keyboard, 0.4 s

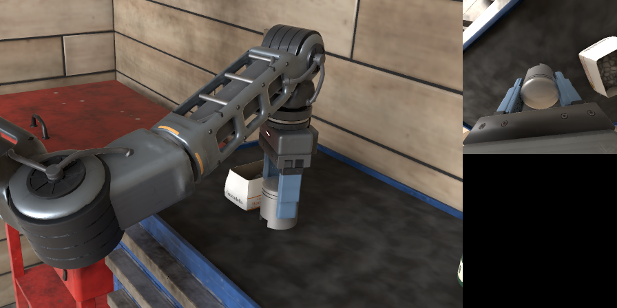R 89 390 737, 0 100 0, -23 0 97, 58. Camera 1421, 2 40 92, 100 -4 0

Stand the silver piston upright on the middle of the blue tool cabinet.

> d57 r1 w31 x10
